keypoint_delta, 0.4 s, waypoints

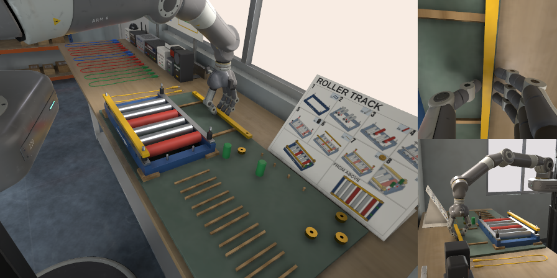R 82 502 920, 3 100 2, 83 -3 55, 24, tips 0 -25 175, 30 23 178, 0 23 178, -30 23 178. Base. Camera 1363, 5 58 81, 100 -8 0

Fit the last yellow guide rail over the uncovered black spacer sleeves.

R499502502520499510482500485t500505501i500492500m500492501r500493500 B500500500
